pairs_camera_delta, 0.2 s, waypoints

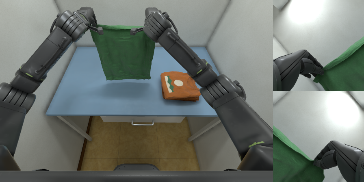R 52 -307 555, 0 -5 100, 0 -100 -5, 0, tips 12 33 105, 14 43 105, 4 40 106, -10 38 102, -23 40 92. L -191 -307 553, 0 -5 100, 1 100 5, 0, tips 12 -33 106, 17 -45 106, 4 -44 108, -10 -38 102, -24 -40 92. Base. Head 0 54. Camera 1498, 0 -58 -82

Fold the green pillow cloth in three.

R: position x=-1 y=+26 z=+11 rotation rx=+0.2 ry=-0.1 rz=+0.0 thumb thumb_x=+2 thumb_y=+17 thumb_z=-6 index index_x=+2 index_y=-12 index_z=-5 middle middle_x=+0 middle_y=-6 middle_z=-3 ring ring_x=+0 ring_y=+0 ring_z=+0 little little_x=+0 little_y=+0 little_z=+0 | L: position x=+0 y=+26 z=+13 rotation rx=+0.8 ry=-0.1 rz=-0.1 grip=+1 thumb thumb_x=+3 thumb_y=-23 thumb_z=-8 index index_x=+0 index_y=+14 index_z=-5 middle middle_x=+0 middle_y=+10 middle_z=-5 ring ring_x=+0 ring_y=+0 ring_z=+0 little little_x=+0 little_y=+0 little_z=+0 | base forward=+0 left=+0 turn_left=+0.0 | head pan=+0.3 tilt=+0.1
